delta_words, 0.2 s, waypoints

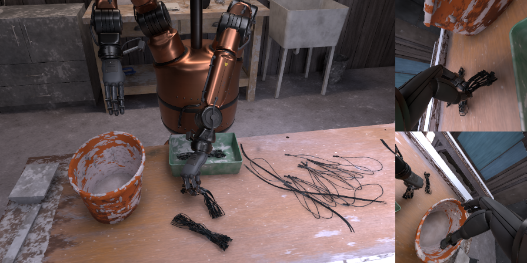R -214 424 764, 0 100 0, 15 0 -99, 81, tips 13 -10 103, 18 89 104, 3 90 105, -11 90 102. L -13 674 678, 18 97 -19, 63 3 78, 13, tips 12 -24 105, 17 -49 107, 3 -50 107, -11 -38 101. Camera 720, 0 57 82, 100 0 0

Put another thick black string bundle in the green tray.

R right 0 L right 2 up 47 away 9 ccw 6 tipleft 2 close 13t502473490i499516494m500510496r500501500
